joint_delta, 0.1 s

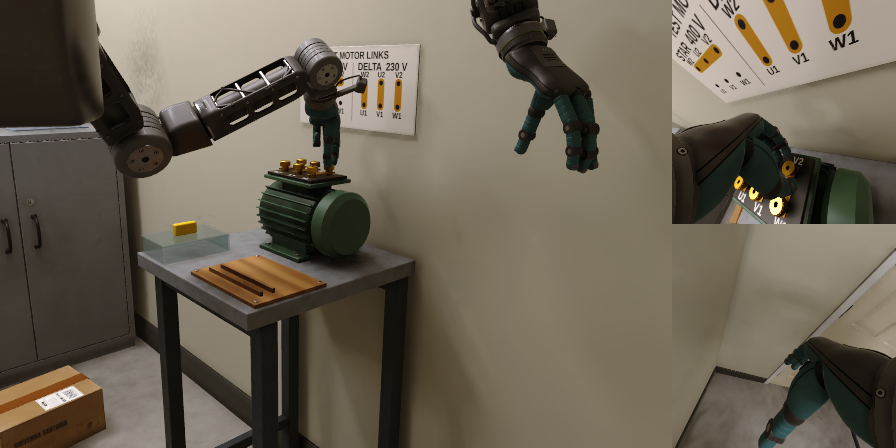R joints 106 -6 -127 50 -76 100 -40, 630 -67 277, 3 3 -100, -7 -100 -3, 96, tips 15 -12 123, 21 106 124, 4 106 125, -13 107 122. L joints 25 35 -8 98 4 -100 59, 572 461 195, 0 0 -100, -53 -85 0, 32, tips 15 -23 124, 24 -70 125, 6 -70 125, -10 -40 66. Torso joints 358. Base. Camera 31 -580 370, 46 85 -26, 88 -47 2

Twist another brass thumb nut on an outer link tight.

R500500500499500500499500 L503494493491487495514499t500500500i500500500m500500500r500500500 B500500500
